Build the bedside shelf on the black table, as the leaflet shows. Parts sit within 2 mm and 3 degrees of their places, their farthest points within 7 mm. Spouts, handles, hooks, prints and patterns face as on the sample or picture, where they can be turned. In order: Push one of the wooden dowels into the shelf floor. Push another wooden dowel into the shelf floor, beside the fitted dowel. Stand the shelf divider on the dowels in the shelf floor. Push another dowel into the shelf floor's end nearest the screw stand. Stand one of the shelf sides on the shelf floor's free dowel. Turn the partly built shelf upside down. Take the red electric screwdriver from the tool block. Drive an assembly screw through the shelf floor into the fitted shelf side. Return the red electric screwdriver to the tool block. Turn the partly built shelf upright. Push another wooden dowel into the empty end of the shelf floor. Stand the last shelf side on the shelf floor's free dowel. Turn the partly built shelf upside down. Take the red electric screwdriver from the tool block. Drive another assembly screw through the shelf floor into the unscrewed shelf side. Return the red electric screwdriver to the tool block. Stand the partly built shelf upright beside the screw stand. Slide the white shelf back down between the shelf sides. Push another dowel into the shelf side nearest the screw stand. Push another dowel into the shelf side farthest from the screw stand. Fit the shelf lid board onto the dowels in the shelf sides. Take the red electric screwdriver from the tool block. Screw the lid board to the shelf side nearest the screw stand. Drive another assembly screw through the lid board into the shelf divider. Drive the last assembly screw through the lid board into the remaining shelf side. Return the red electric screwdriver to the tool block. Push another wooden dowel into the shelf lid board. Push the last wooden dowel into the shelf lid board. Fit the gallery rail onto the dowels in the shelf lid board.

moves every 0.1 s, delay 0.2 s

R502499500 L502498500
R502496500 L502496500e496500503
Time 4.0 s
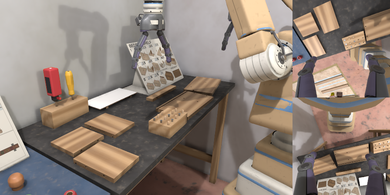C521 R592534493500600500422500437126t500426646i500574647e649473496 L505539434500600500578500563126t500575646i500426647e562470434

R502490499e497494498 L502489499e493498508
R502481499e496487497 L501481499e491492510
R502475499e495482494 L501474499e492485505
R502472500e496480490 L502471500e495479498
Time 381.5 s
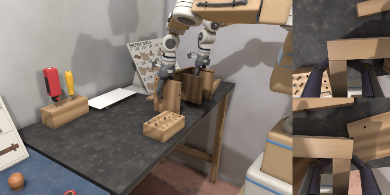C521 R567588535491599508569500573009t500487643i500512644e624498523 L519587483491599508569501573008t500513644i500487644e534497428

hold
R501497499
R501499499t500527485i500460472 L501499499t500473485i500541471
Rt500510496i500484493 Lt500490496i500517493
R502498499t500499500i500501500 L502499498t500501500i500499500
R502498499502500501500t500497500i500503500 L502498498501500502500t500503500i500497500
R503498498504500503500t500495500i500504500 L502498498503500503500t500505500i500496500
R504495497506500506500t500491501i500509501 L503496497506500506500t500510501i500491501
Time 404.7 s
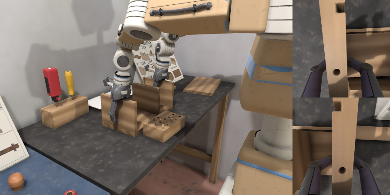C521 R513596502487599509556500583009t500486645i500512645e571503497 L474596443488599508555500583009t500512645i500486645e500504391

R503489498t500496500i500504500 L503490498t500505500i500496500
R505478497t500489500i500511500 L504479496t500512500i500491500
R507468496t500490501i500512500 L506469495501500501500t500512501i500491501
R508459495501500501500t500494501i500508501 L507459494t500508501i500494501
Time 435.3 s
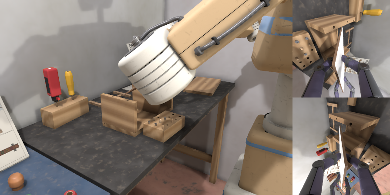C521 R524555478427568501562568460000t500494645i500508646e616515517 L501556441471568567438433541000t500506646i500492646e500515340

R503490496495505480500e450454495 L504490499483496487500e485453549
R503491496496505479500e457452494 L504490499483496488500t500484492i500524486e489452542
R503492497496504481500e467459492 L504492498484496489500e495459534
R503492497497503484500e476465492 L504492498486497491500e499466527
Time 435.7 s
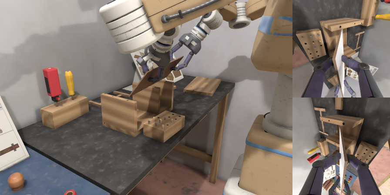C521 R525553477444583500573549452000t500494645i500508646e597498515 L502553440479583552427452549000t500506646i500492646e493497359

R503494498498502489500e484475494 L503494499490498494500e501476518
R503496499499501493500e491483496 L502495499494499496500e501484511
R502498499499501496500 Le501492506
hold
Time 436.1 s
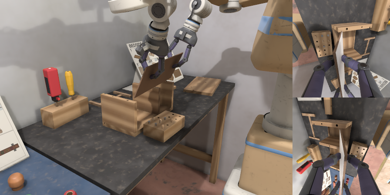C521 R526551476461592498579532448000t500494645i500508646e590487513 L503551439487592536421469553000t500506646i500492646e493486366

L501499499499500500500
hold
L502498499
hold
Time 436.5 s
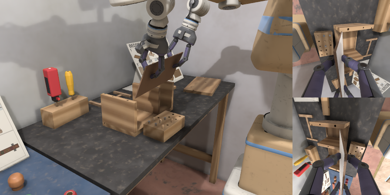C521 R527551476464593497580530447000t500494645i500508646e589486512 L503551439489593534420471553000t500506646i500492646e493486367

hold
hold
R502498500
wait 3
B503500500
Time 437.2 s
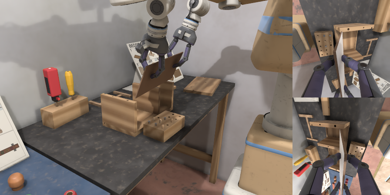C521 R527550476463593497580530447000t500494645i500508646e590486513 L503551439489593534420471553000t500506646i500492646e493485367

B509500500
B517500500
B525500500
B532501501
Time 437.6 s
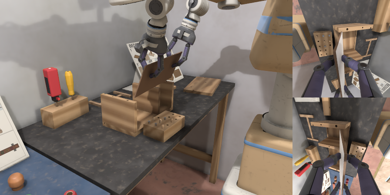C521 R524550477463593498580530447000t500494645i500508646e587486515 L501551441489593534420471553000t500506646i500492646e490486369

B535501501
B539501501
B540500501
B539500501
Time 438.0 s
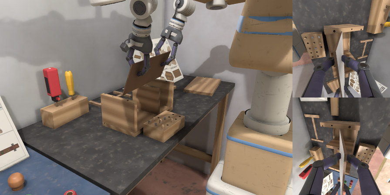C521 R510551486464593497580530448000t500494645i500508646e574486522 L486551450489593534420471553000t500506646i500492646e478486377

B535501501
Lt500485492i500525485 B531501501
B526500501
B519500500
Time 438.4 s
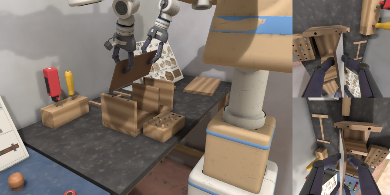C521 R498551493464593497580530448000t500494645i500508646e561486530 L475551457489593534420471553000t500506646i500492646e465485384

B511500500
hold
hold
hold
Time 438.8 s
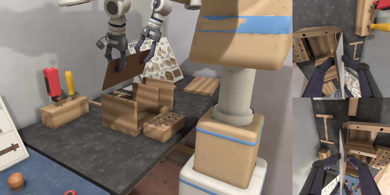C521 R494551496464593497580530448000t500494645i500508646e557486533 L470551460489593534420471553000t500507646i500492646e461485387

hold
hold
hold
hold
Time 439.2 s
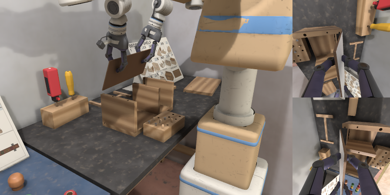C521 R494550496464593497580530448000t500494645i500508646e557486533 L471551459489593534420471553000t500507646i500492646e461485387

R502498499
hold
L501498499
L502498499
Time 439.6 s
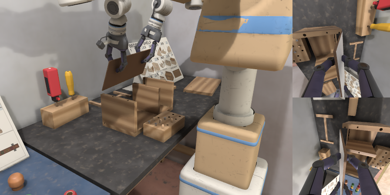C521 R494550496464593497580530448000t500494645i500508646e557486533 L471551459489593534420471553000t500507646i500492646e461485387

R504499499500500501500 L503498499500500501500
R507500499500501502500e504498505 L505499499500501502500e500494501
R509501499500501503500e506496506 L507499499500501503500e500492504
R509501499500501503500e506497506 L508499499500501503500e501493505
R508501498500501502500e505498504 L507499499500501502500e500494504
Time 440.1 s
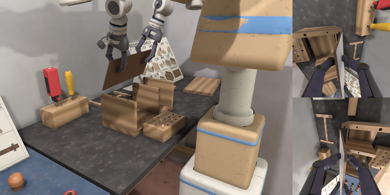C521 R495551496462592497579531447000t500494645i500508646e558486535 L472551459487593535421469553000t500507646i500492646e461484388

R506500499e503497503 L505499499500501501500e501495503
R504499499
L501498499
hold
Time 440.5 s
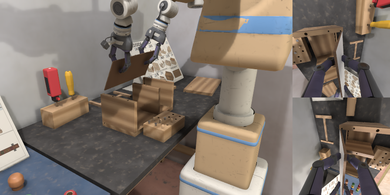C521 R498552496459591498578533446000t500494645i500508646e560485536 L474551459485593535422467554000t500507646i500492646e461482389

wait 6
R501499499 L501499499500500501500
R501500499501500501500e500496501 L501500499e499495500
R501501499e500494501 L502501498500500501500e499493501
R501501499501500502500e500495501 L502501498501500501500e500495499
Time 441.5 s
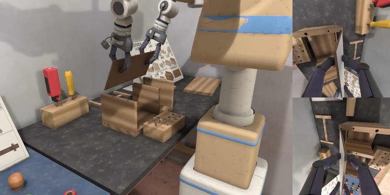C521 R498552495459591498578533446000t500494645i500508646e560484536 L474551459485592535423467554000t500507646i500492646e461481389

R501502499e500497500 L501502498501500502500e499498499
R501502499501500501500e499497500 L501503499e500498500
R502503499e499497499 L501504499e499497501
R501503499501500501500e499497500 L501503499e500498500
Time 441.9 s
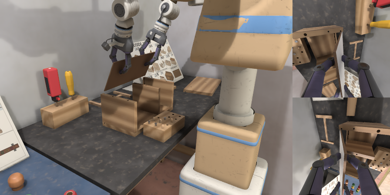C521 R498553495458591499577535447000t500494645i500508646e560482537 L474553459483592536423465554000t500507646i500492646e461479389

R501503499 L501502499e500498501
R501502499500500500500 L501502499
R501501500499500499500 L501501499
R500500501499500498500 L500500500499500498500
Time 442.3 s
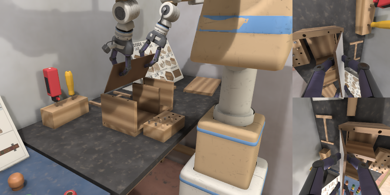C521 R498556495457590499577536447000t500494645i500508646e560482537 L474555459483592536423465554000t500507646i500492646e461478389

R499499501498500496500 L498499501497499496500
R497497502496500494500 L497498501496499494500
R496496503494500491500 L496496502494500492500e502491506
R495495504494500490500 L495496503493500490500e503488507
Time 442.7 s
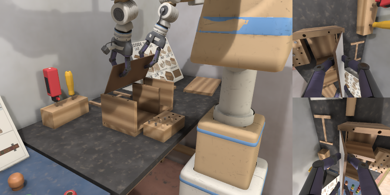C521 R497556496461592497578531446000t500494645i500508646e559482536 L473555459486593533422469554000t500507646i500492646e461478390

R494495504493500489500 L494496504492500489500e506489512
R494496504492500488500e486489488 L493496504492500488500e506492516
R493497505492500488500e484484485 L493496505492500488500e510491521
R493497505493500489500e483484482 L492498505493500489500e512491524
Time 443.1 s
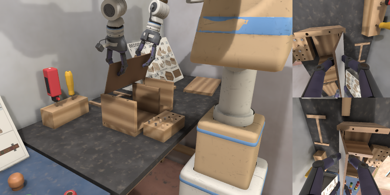C521 R495555497475596487582514444000t500494645i500508646e556479533 L471555461501597523418487556000t500507646i500492646e463474394

R494498504494501491500e483490481 L493499504494500491500e513495524
R495498504496501494500e486493483 L495498503496500494500
R497499502498500497500 L497498502498500497500
L500499500
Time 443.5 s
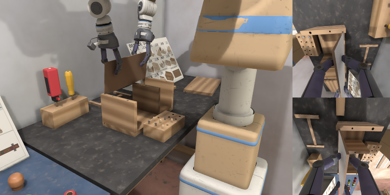C521 R492555500491597477582494443000t500494645i500508646e550473527 L467554463517598514418506557000t500507646i500492646e467471403

R502501499501500501500 L501501499500500501500
R502500499 L502501498501500502500
R502501499501500501500 L502501498
R501501499501500501500 L501501498
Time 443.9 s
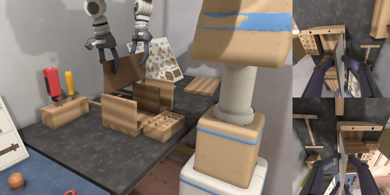C521 R491555500491597477582494444000t500494645i500508646e549474526 L467555464517598513418507557000t500507646i500492646e468471403

L501500499
hold
hold
R502499499
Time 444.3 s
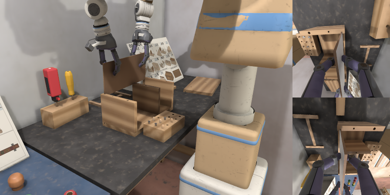C521 R491556500490597477582495443000t500494645i500508646e549474526 L467556464516598514418506557000t500507646i500492646e467472403

R502500499 L501500499
R502503499 L501502499499500500500t500485493i500526484
R501505499499500499500 L501505499
R501509499 L501508498
R501512499 L501512498
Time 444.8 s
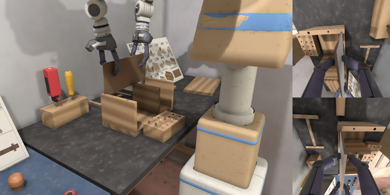C521 R491557500490597477582495444000t500493645i500508646e549475526 L467557464517598513418506557000t500507646i500492646e468472404

R502515499 L502515498
R502518499 L502518499
R502519499 L501519499
R502519499 L501519499
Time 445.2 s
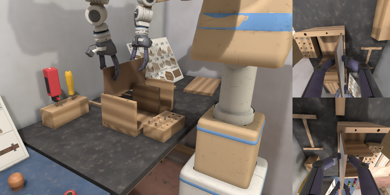C521 R491563500491597476582494444000t500493645i500508646e548479525 L467563464517598513418506557000t500507646i500492646e469477405

R502520499 L502520498
R502519499 L502519498
R502519499 L502519498
R502518499 L501519498
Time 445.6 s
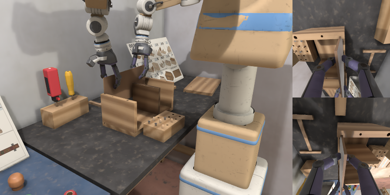C521 R491572500491597476582494444000t500493645i500508646e548484523 L467572464517598513418506557000t500507646i500492646e470482406

R501517499 L501517499
R501515500 L501515498
R501511500 L501511498
R502507499 L502508498
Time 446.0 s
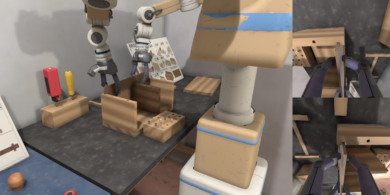C521 R491581500491597476582494444000t500493645i500508646e547489520 L467581464517598513418506557000t500507646i500492646e473487408

R502505499 L502505498
R502503499 L501503498
R502502499 L501502498
R502501499 L502502498
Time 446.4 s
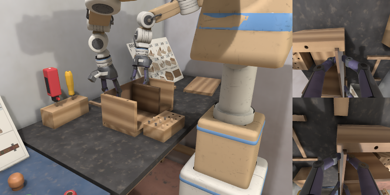C521 R491585500491597476582494444000t500493645i500508646e546491519 L467584464517598513418506557000t500507646i500492646e474489409

L502501498
hold
hold
hold
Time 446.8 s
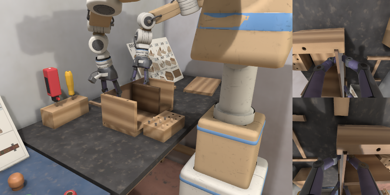C521 R491585500491597476582494444000t500494645i500508646e546492518 L467584464516598513418506557000t500507646i500493646e474490409

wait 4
Rt500508496i500486494 Lt500491496i500514493
Rt500501500i500499500 L502500498t500499500i500502500
R502499499t500498500i500502500 L502499498t500502500i500498500
R502497499t500496500i500504500 L502497498t500504500i500497500
R502490499t500491500i500508499 L502490498t500510499i500491499
R502482499t500490500i500508499 L502482498t500511499i500489500
R503473499500501500500t500493501i500506500 L502473498t500507500i500493501
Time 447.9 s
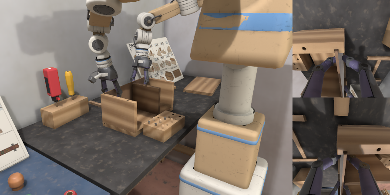C521 R491584500491597477582494444007t500489645i500512646e547491519 L467583464516598513418506557006t500512646i500489646e474489409

R504467499500502499500 L501466498
R507466499501507498500 L501462499
R513468499502513496500 L501462499i500501500
R520474500503521494500t500505498i500493498 L502467498
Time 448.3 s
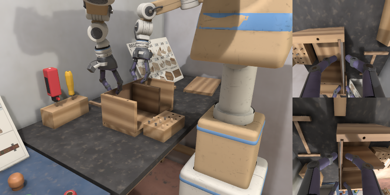C521 R492572500491597478580494440020t500482646i500518646e548484524 L467571464516598513418506557021t500519646i500481647e470481406

R525480501504528493500t500501500i500499500e507485512 L502474498
R528486501505533492500t500507498i500491497e506481509 L502485498499500499500
R530490501505536492500t500498501i500502501e505478507 L502493499
R531494501505537492500t500498501e502482505
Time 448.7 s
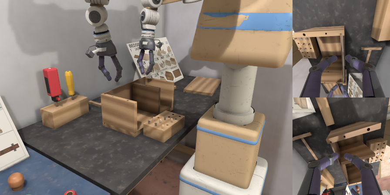C521 R501563501493599487551492414013t500485645i500514645e553477530 L467560464516598513418506557020t500519646i500482647e468474404

R530496502506536493500e501485502
R525497501505530495500e500489499 Le502501503
R519499500504523496500e498490497
R513500499503516497500e497494497
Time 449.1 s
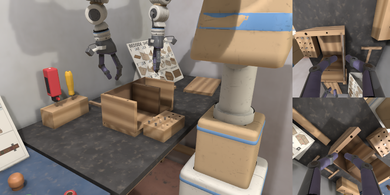C521 R513562502497600497504497400017t500483646i500516646e554470532 L467560464517598513418507557020t500519646i500482647e469474405

R507499499501509498500e497495496
hold
R502499500500501500500
hold
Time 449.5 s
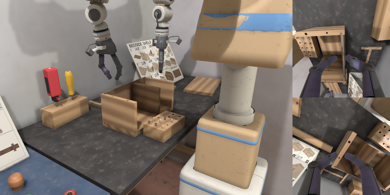C521 R516562502500600500488500401017t500483646i500516646e554468531 L467560464517598513418507557020t500519646i500482647e469475405

R501499499
hold
B496506506
B489515515
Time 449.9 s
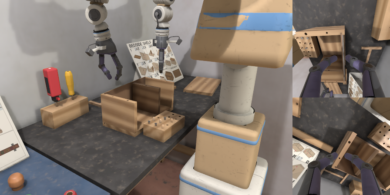C521 R516562502500600500488500401017t500483646i500516646e554468531 L467560464517598513418507557020t500519646i500482647e469475405

B480525525
B473533534
B467540541
B464544545
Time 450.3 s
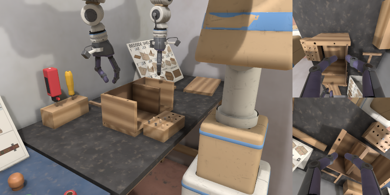C521 R512562487500600500494500400017t500483646i500516646e547468518 L465560445516598514414507551020t500519646i500482647e470475385

B464544546
B467540542
B471535536
B477528529
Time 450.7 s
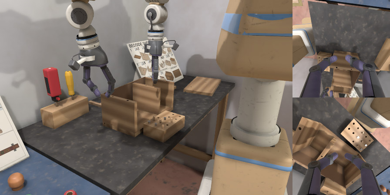C521 R507562454500600500507500400017t500483646i500516646e538468491 L466560407514598516409507540020t500519646i500482647e479475350

B485519519
hold
hold
hold
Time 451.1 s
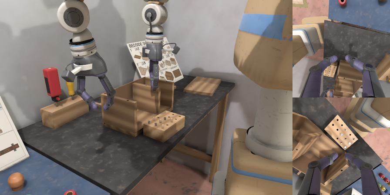C521 R506562439500600500513500401017t500483646i500516646e535468478 L468560390513598517406507534020t500519646i500482647e485475335

hold
hold
hold
hold
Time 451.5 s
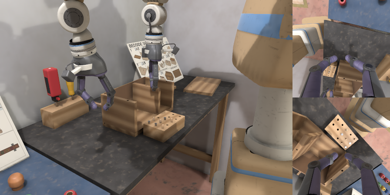C521 R506562441500600500513500401017t500483646i500516646e535468478 L468560391513598516406507534020t500519646i500482647e484475334

hold
hold
hold
hold
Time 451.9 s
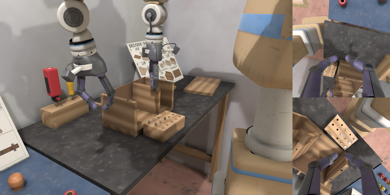C521 R506562441500600500513500401017t500483646i500516646e535468478 L468560391513598516406507534020t500519646i500482647e484475334

R501505499
R501514500
R502525500
R502532500
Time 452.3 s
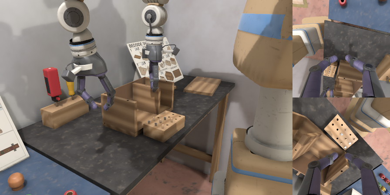C521 R506565441500600500513500401017t500483646i500516646e535470478 L468560391513598516406507534020t500519646i500482647e484475334

R502533500
R501528500
R501517499
R501508500
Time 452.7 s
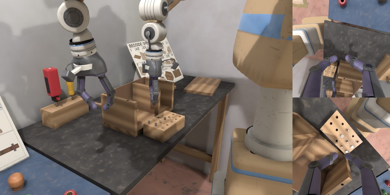C521 R506579441500600500513500401017t500483646i500516646e534479476 L468560391513598516406507534020t500519646i500482647e484475334

R501502500
hold
hold
hold
